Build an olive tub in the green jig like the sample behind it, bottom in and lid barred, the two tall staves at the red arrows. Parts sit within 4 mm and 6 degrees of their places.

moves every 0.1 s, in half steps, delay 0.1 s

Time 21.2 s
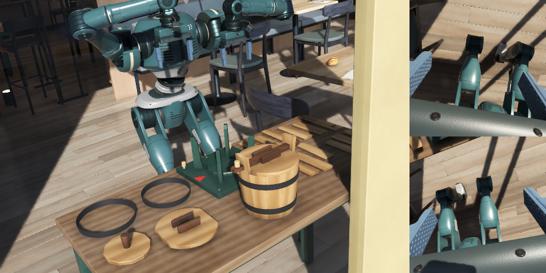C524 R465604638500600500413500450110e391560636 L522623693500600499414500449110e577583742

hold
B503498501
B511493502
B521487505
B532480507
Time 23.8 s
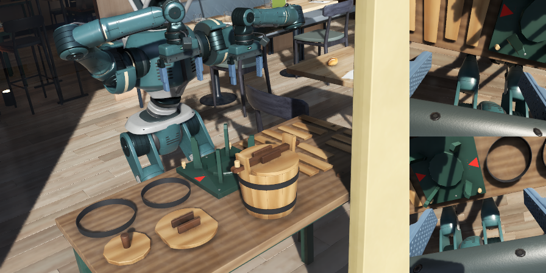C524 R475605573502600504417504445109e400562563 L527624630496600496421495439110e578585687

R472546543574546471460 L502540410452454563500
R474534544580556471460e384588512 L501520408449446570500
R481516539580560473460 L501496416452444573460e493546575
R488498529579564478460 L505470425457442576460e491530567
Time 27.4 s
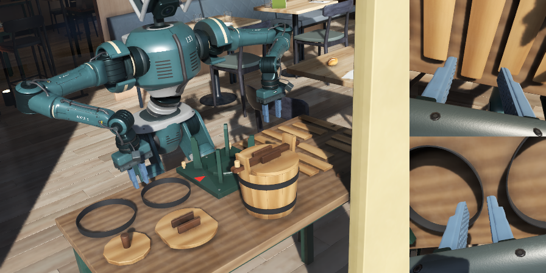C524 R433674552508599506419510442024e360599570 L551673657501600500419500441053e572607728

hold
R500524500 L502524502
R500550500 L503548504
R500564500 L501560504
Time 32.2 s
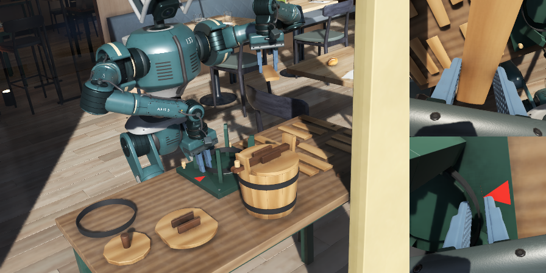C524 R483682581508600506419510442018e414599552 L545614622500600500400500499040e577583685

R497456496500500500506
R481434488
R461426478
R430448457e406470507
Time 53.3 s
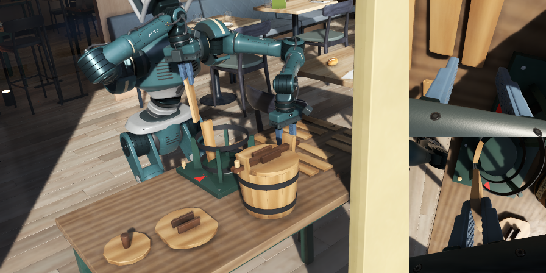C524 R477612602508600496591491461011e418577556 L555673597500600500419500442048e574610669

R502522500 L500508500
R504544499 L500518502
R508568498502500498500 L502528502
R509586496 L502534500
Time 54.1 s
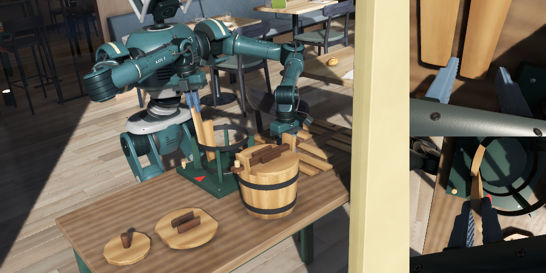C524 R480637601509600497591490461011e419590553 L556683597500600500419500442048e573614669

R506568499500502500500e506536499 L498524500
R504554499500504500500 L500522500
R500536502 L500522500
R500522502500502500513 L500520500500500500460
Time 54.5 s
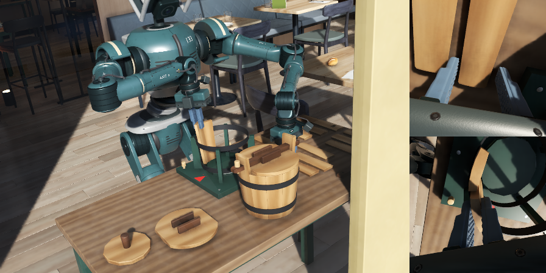C524 R481653601509600497591490459011e420598553 L556689598500600500419500442048e572616668

L500512500500500500460
L500504500500500500460
L500500500500500500460
R500496500 L500498500
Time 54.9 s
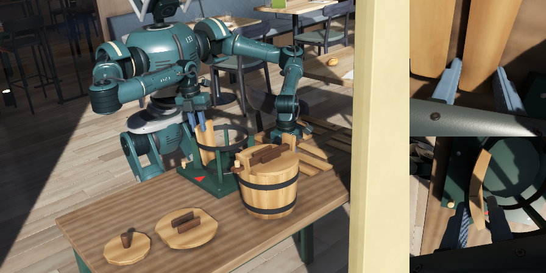C524 R481654601509600497590490458024e420600553 L556691597500600500419500442039e572618668

R498478500 L500482500
R498456500500502498506 L500462500
R503430504505510497500 L500438500
R513416505515524495500 L500420502500502500500
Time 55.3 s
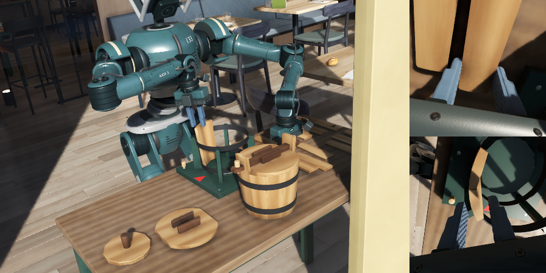C524 R481648601510599497590490457030e420597553 L556686598500600500419500442039e573616669

R532430506529544490500 L497406507498508500500
R548452504538558488500 L493398514495514503500e518450527
R556466505545564491500e492510500 L487400525489526506500
R558466506548566496500e496506499 L481406537482540510500
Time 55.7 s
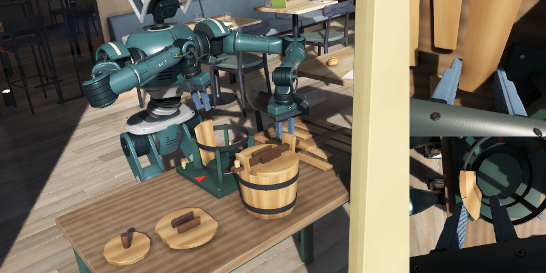C524 R488635602519597514569497428030e417594553 L554665600499600496415497448039e575608672

R558466506549566500500 L475422548476552511500
R558468506552562504500 L471442555471560510500
R558466504554560505500 L469454559467562507500
R556464505555558509500 L469458559464562503500
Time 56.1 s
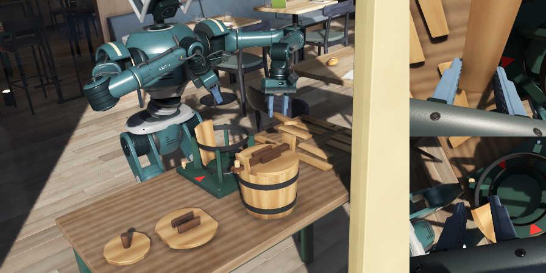C524 R501627603530588538529529409030e418597553 L549650610488597480402485487039e579602689

R557462507558556515500 L469458559463560499500
R556464505559552518500 L469460559461558498500
R554466503557546519500 L473464555463554497500
R550468504553540520500e517508503 L477468548466546495500
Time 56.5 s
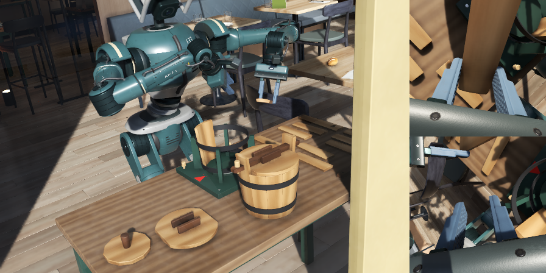C524 R513620604540571557488566426030e421601553 L542641623476589461406489534039e578602712

R539474502544532517500e515506503 L481474537473536495500
R527480501531520512500 L487480525481524496500
R514490499515510505500 L492490512489512498500
R504498499
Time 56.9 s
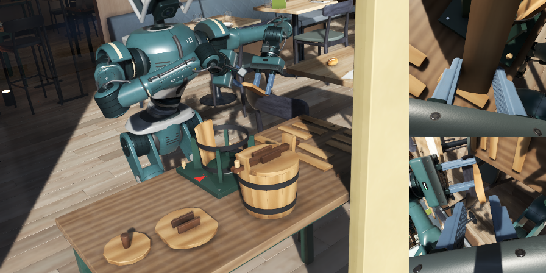C524 R520615605546558567467581452030e424603554 L539636630469582452417501555039e573601727

L500500500
R498500500500500500500 L500500500500500500500
R500502502
R507510507502498500500
R513522516504498497492
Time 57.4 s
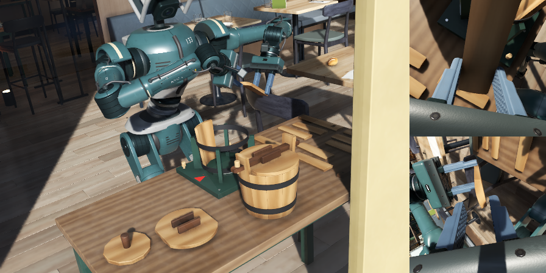C524 R520615605546558568467582453030e424604554 L538636630469582452417501556039e573601728

R519530525504498497500
R523532530504498497500
R522526528
R517520525500500500478
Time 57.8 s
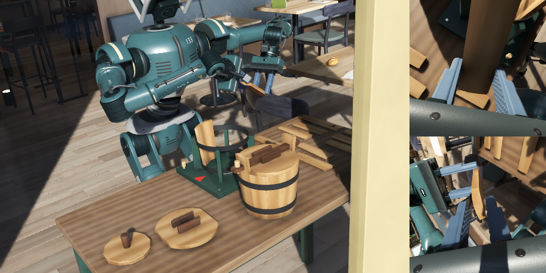C524 R524620610546555570469583454022e428608555 L538636630469582452417501556039e573601728

R509510514500500500500
R503504505
hold
L500498498498500500512
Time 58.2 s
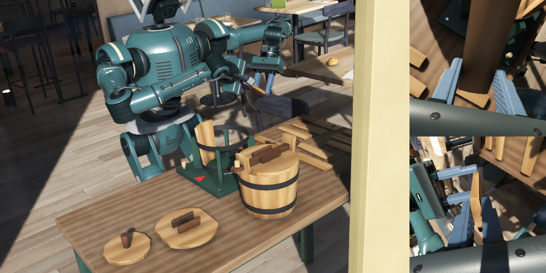C524 R527623613546555570469584455011e431609556 L539636630469582452417501556039e573601729

hold
hold
hold
L500496502
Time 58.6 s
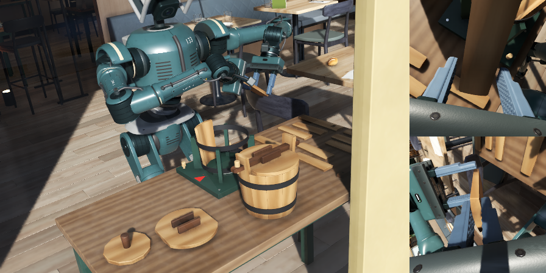C524 R527623613546555570469584455011e431609556 L539636630469582452417501556051e573601729

L506482511
R498498500498500500500 L514466520502500500500
R489494498490496500500 L530450526506496501500
R481488496480494500500 L543448522513486503500
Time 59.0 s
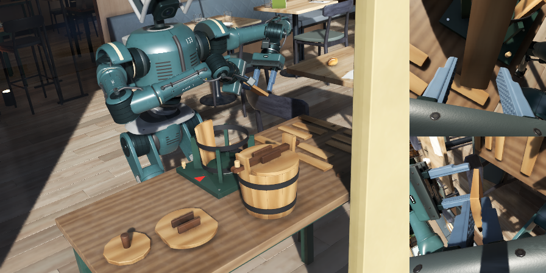C524 R527623613546555570469583454011e431609556 L540632632469582452417501556051e572600731

R469478496468490503500 L551494488526468507500
R459474498458484505500 L550550447540450508500
R453472500451480508500e505412505 L552580426546440505500e539512382
R449472502445476509500 L553584422543436501500e531510381
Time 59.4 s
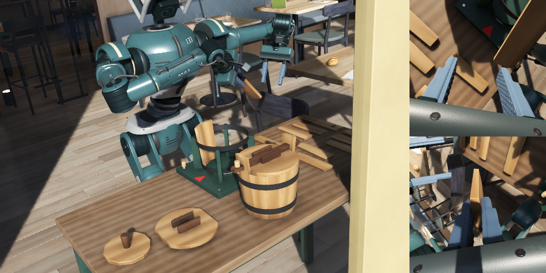C524 R520619612540570559472570435011e430599555 L550631630474589461407489535051e575600723

R446472505441472512500 L554582424540434498500
R448478507442470514500 L552582424538434496500
R451486510444470518500 L552582424535434491500
R451492512449470521500 L551582428532436487500
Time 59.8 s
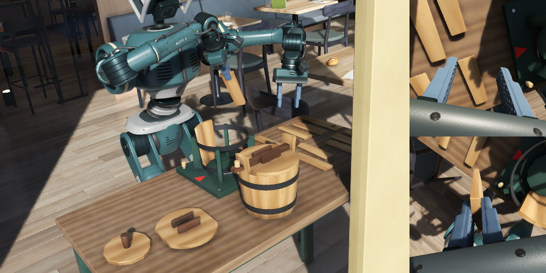C524 R509613613524592530483535408011e434580559 L561648614487597481402484485051e580603697

R455496511453472522500 L542586438526444488500
R463500510461474520500 L533588452518456490500
R473504510471480516500 L519578474511474492500e486520452
R481504506480486512500 L508558488
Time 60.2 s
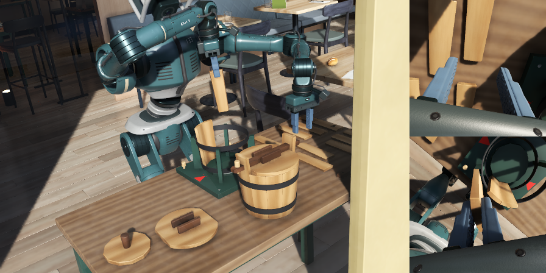C524 R500612615506600500501500400011e441568567 L570665601498600498416498446051e577608676

R489502504489492506500e509484512 L503530495500498498500
Re501488506 L502512500
hold
hold
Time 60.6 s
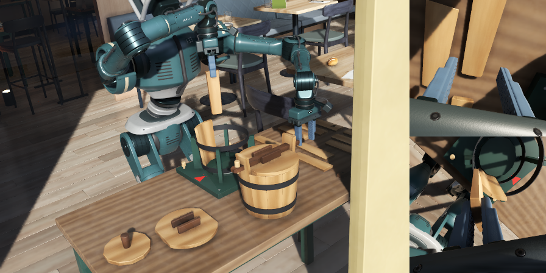C524 R497612616501599490509490401011e443564570 L572673599500600500419500442051e576610673

R502520498 L500508500
R503546495500500502500 L500518500
R504572491 L500528500
R504586491 L500534500
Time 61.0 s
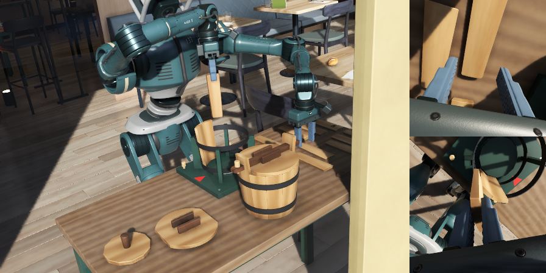C524 R498617616500600490509490401011e444567569 L572675600500600500419500442051e575611673

R500594492 L500538500
R500596490 L500536500
R500590492e506538489 L500532500
R500582492 L498526502
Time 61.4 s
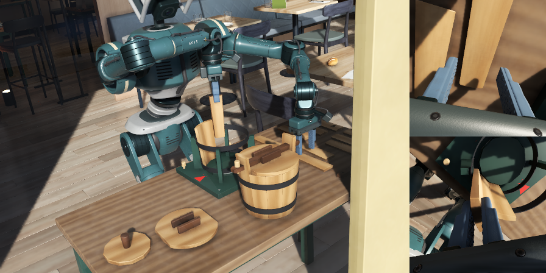C524 R498637614500600490509490401011e446577566 L572683600500600500419500442051e575614673

R501568496500498500500 L498524502
R500556498 L500524500
R500536498 L502522498
R500522498500500498513 L500518500498500498460
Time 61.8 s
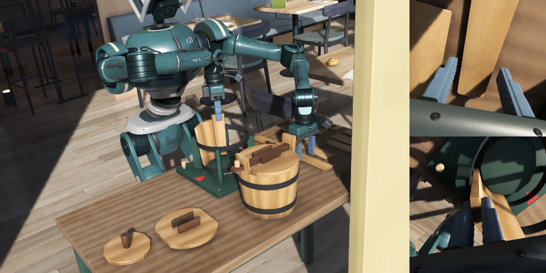C524 R498652613500600490510490401011e447584564 L572688600500600500419500442051e574617672

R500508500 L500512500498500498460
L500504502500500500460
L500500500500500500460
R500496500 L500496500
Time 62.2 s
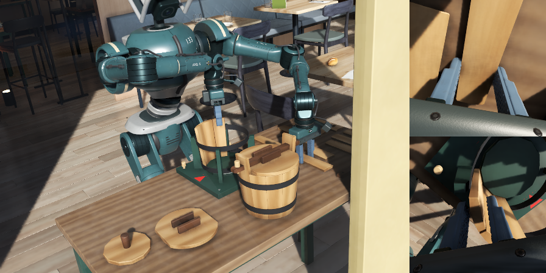C524 R498655613501600490510490401024e448585564 L572691600501600499419500442040e574618672

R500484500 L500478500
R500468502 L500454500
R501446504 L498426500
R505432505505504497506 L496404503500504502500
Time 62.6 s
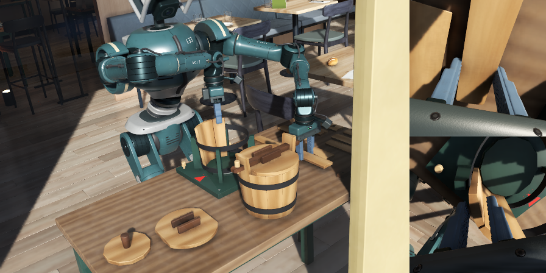C524 R498652613501600490510490401024e447584564 L572686600501600499419500442040e574616673

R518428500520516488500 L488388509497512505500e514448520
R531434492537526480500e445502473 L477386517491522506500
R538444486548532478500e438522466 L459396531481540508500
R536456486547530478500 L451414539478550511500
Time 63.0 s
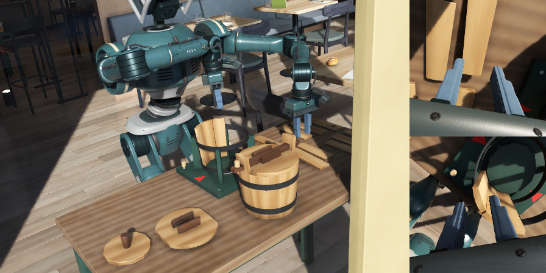C524 R502637613508600504499504400030e440581561 L569664602498600496414496449030e577606678

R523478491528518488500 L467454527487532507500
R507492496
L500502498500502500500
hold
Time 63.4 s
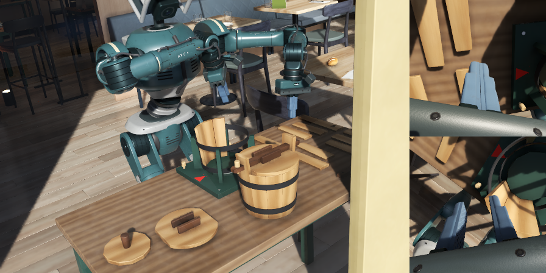C524 R507631611520595524486527405030e433585557 L562652607492599486405488471000e579603688

hold
R519480494525514493500 L507522496504490499540
R536460486548528486500 L514546491510480498540
R543450481560534485500 L523570485515470495540
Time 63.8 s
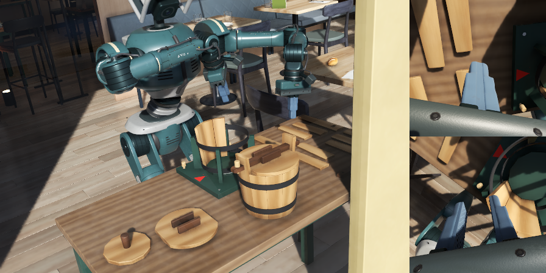C524 R508630611522593529483532407030e431587557 L563654607493599487406489469000e579603687

R541450483559530488500 L527584482517464492540
R538454484553524491500 L525576485515466493535
R532460485548520494500 L520558488511474494500
R524470489538514496500 L511530494505486497500
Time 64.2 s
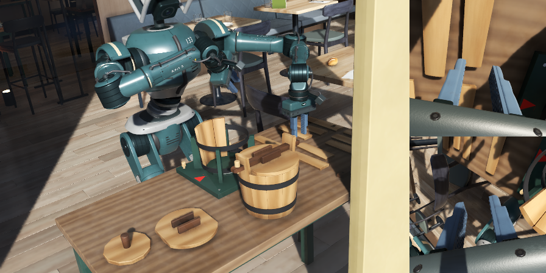C524 R517619607539572557470569434030e425598554 L568670603499600498415498447036e577609679

R517478492528510496500
R509488496
R502496498504502499500
hold
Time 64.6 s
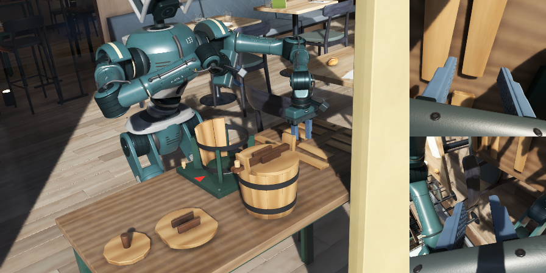C524 R520614605546558567467582452030e424603554 L569673603500600500419500442053e576610676

L500500500
L500504500
L500524500
L500546500e497512495
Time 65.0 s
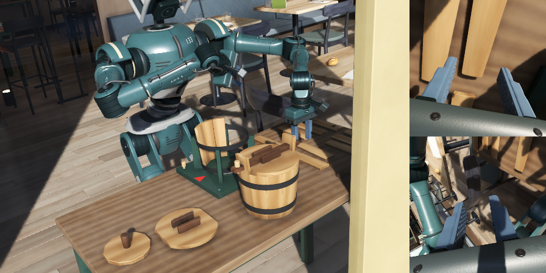C524 R520614605546558567467582453030e424603554 L569674602500600500419500442053e576611676

L500560500
L500560500500500498500
L500554500
L500542500500500500460
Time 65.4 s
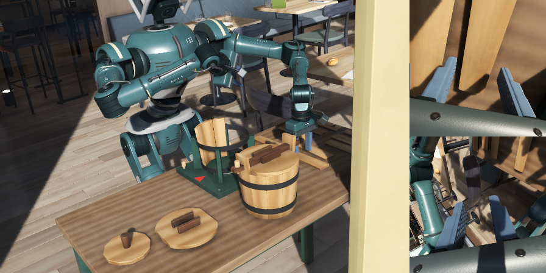C524 R520614605546558567467582452030e424603554 L570686603501600500419501442053e575615675

L500526500500500500460
L500510500500498500460
L500502500500500500460
L500498502500500500500
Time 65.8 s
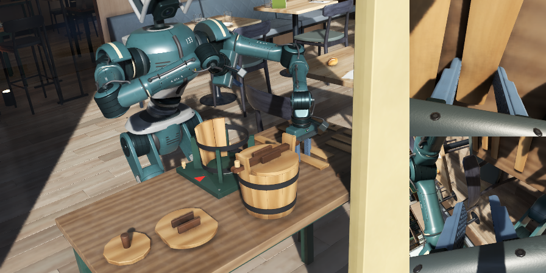C524 R520614605546558567467582452030e424603554 L570691602501600500419501441040e574617674

L500480502
L500456500
L498424500
L496402501498504500500e511456514
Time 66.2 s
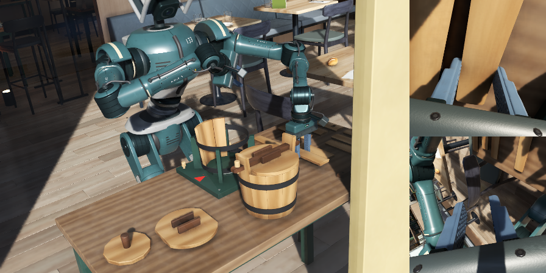C524 R520614605546558567467582452030e424603554 L569685603501600500419501441040e575616675

L489388508495514503500e513452524
L477386517491524506500e514454536
L461394528482540510500e515466560
L447406540474556512500e511476575
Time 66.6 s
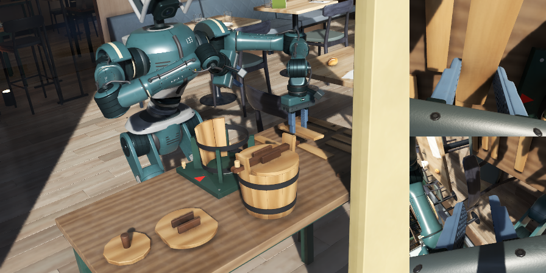C524 R520614605546558567467582453030e424603554 L566661605498600494412495453040e578606681

L438424546468566511500e510484586
Re500500500 L434440548463570508500
L433450551460568504500
L432446549457568501500
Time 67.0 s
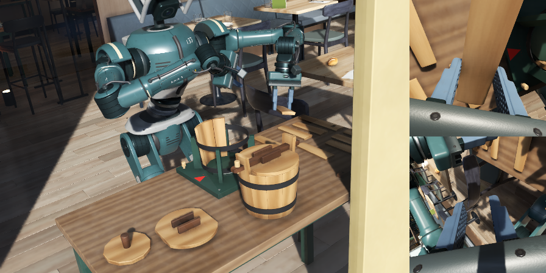C524 R520614605546558567467582453030e424604554 L553646615484595474401484502040e580602698

L434452548458564496500
L441456543458556494500
L452464534466544495500
L466474523475530497500
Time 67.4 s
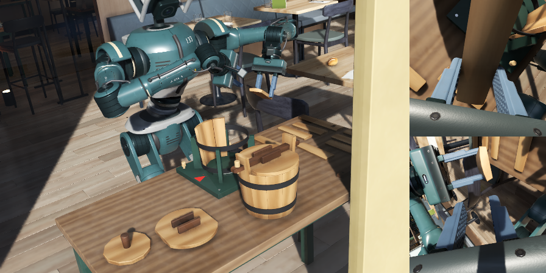C524 R520614605546558567467582453030e424603554 L539636625472585456412496547040e577601717

L482486512487516499500
hold
hold
hold
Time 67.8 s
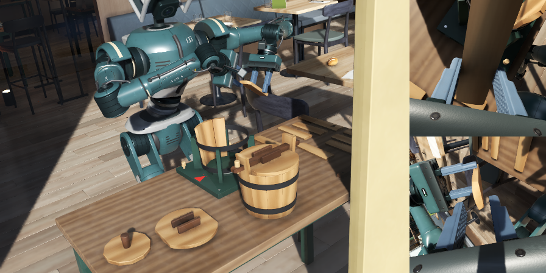C524 R520614605546558567467582453030e424603554 L536633627469582452417501556040e575600724

R508508511
R515518521502500500492
R521526530502498502500
R523528534
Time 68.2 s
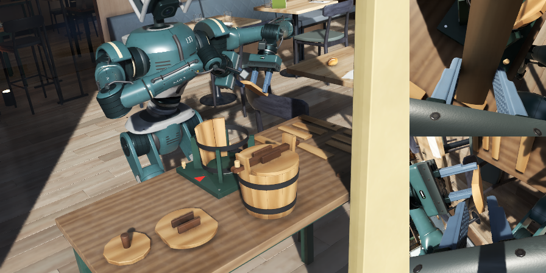C524 R522617608546557568467582453022e426604554 L536633627469582452417501556040e575600723

R521526530
R515522525500500500478
R509512514
hold
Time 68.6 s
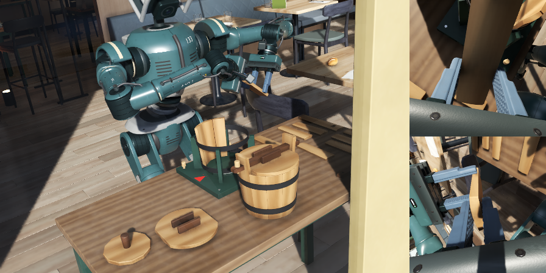C524 R526622614545558568467582453012e431606556 L536633627469582452417501556040e575600723

hold
L500498498498500500512
hold
hold
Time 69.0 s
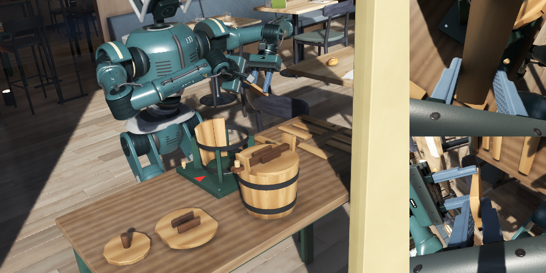C524 R526622614545558568467582453011e431606556 L536633627469582452417501556045e575600724

hold
hold
L503490505
R498498498498500498500e498492498 L509476514
R489496494488492492500e491486496 L515462523
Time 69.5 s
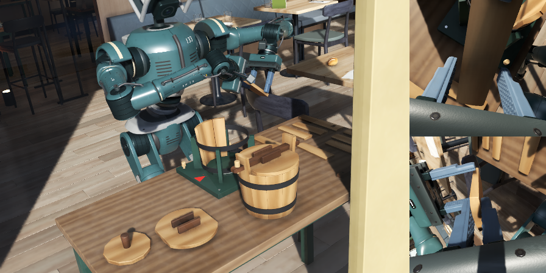C524 R526622614545558568467582453011e431606556 L536632627469582452417501556052e574600724

R475492487476482484500e482482493 L518456529502498502500
R459486478463470477500 L521472532513486503500
R447480470452458473500 L517498533526472505500
R440480467445450471500 L510532527532462506500
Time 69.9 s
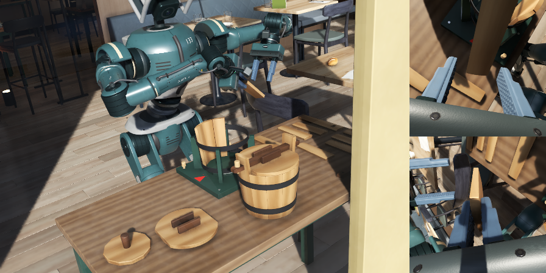C524 R521620611543564564482575436011e428603554 L540625633470583453415498552052e572599729

R436482468443444471500 L502556518536456505500
R436484468443440473500 L499570515536452505500
R436484468444438477500e473466497 L501570514535448501500
R437486470447434480500e475466499 L501568514533448499500
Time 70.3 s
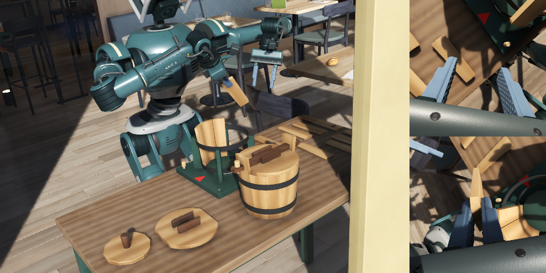C524 R508616604536579549526542413011e422597553 L541635638478592467403485521052e574600726

R439488472448432484500 L499568513530448498500
R441490473450430488500 L499568515530446496500
R441492473453428491500 L499568515529446494500
R439494474454426495500 L501572514527448490500e511514457
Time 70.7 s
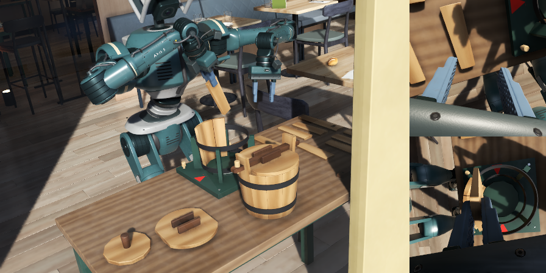C524 R495614598526591531570504429011e417591553 L541650641489598483403486479052e576603718

R439496474457424499500 L500574512522450489500
R444498475460426502500e484484501 L500570510516462490500
R448500478464430505500e476468505 L499566506509476494500
R458500482473444508500e473462506 L500552502504488497500
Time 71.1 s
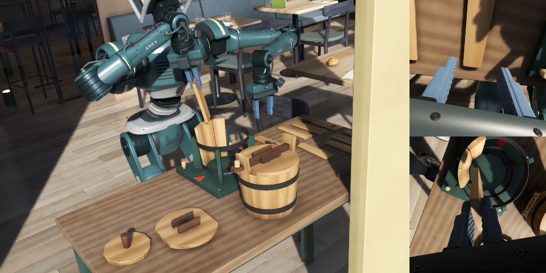C524 R482613592515598512597487478011e413588553 L541665643499600498416498446052e578607709

R469500488483460506500e473464508 L500536502
R484500493491480504500e485478505 L500518500
Re498492502 L500506500
L500500500500500500500
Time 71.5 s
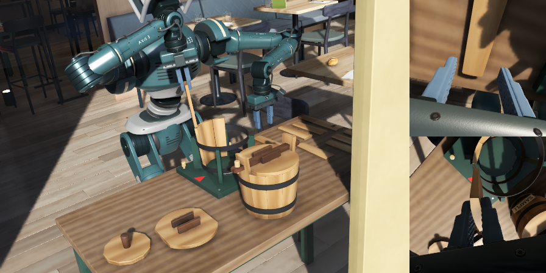C524 R475613590509600501599491510011e408582554 L541674644501600500419500441052e578610708

hold
hold
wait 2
R502498500
hold
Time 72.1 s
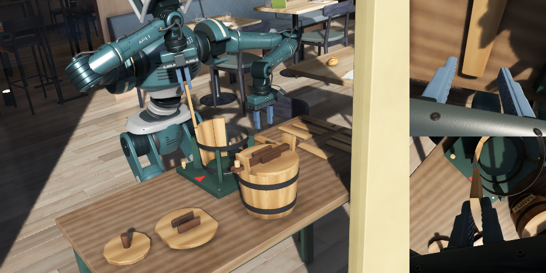C524 R475613590509600501599491510011e408581554 L541674644501600500419500441052e578610708

hold
hold
R502522500500498500500 L500508500
R504546499 L500518500
R506572499 L500528500
